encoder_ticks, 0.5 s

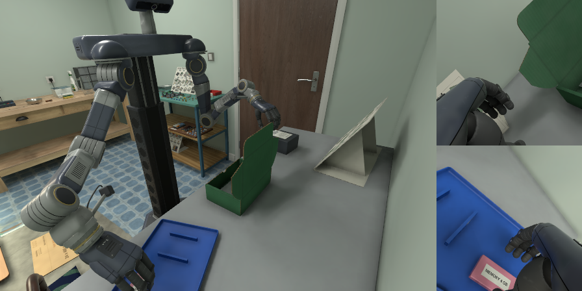R joints 61 51 -40 49 62 -73 -62, 535 -500 837, 0 0 -100, 90 44 0, 55, tips 15 12 124, 21 82 126, 4 82 125, -13 82 122, -27 84 110. L joints 47 13 -34 116 34 -74 -25, 499 207 958, 32 -12 -94, -87 34 -35, 47, tips 15 -16 124, 21 -78 125, 4 -78 126, -12 -78 121, -27 -80 109. Torso joints 598. Base. Camera 883 -583 1305, -58 68 -44, 77 63 -5
2738,2630,1596,2600,2754,1219,1338,55,15,12,124,21,82,126,4,82,125,-13,82,122,-27,84,110,2577,2194,1667,3363,2436,1206,1766,47,15,-16,124,21,-78,125,4,-78,126,-12,-78,121,-27,-80,109,598,0,0,2048

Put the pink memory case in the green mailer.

2733,2598,1596,2566,2743,1278,1326,49,15,14,124,21,79,126,4,79,125,-13,80,122,-28,82,110,2577,2194,1667,3363,2436,1206,1766,47,15,-16,124,21,-78,125,4,-78,126,-12,-79,121,-27,-80,109,597,0,0,2048
